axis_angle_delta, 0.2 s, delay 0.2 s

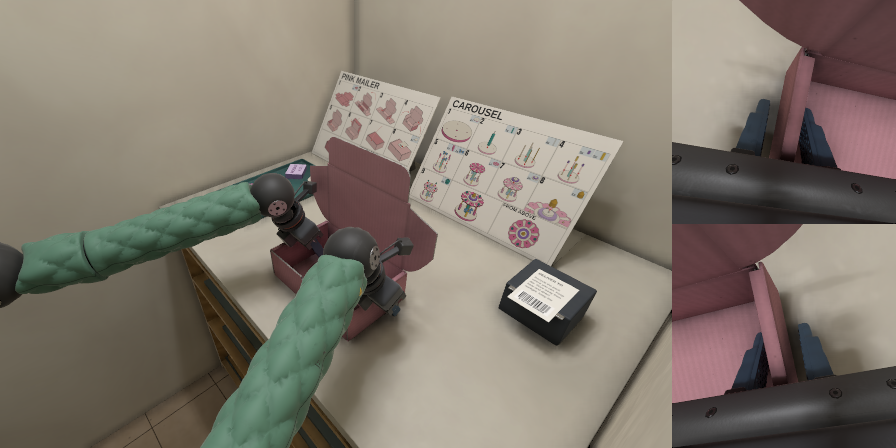R 806 -24 20, 46 3 -89, 6 -100 0, 30. L 795 216 18, 44 3 -90, 6 -100 0, 30. Base. Camera 429 -380 589, 48 66 -58, 80 -60 -3

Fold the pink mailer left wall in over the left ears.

right position: 0.4 0.0 1.4; rotation: 0.19 -0.98 -0.03 1.5
left position: 0.0 -0.3 0.2; rotation: 0.08 -0.99 -0.06 2.8; gripper: 3.0
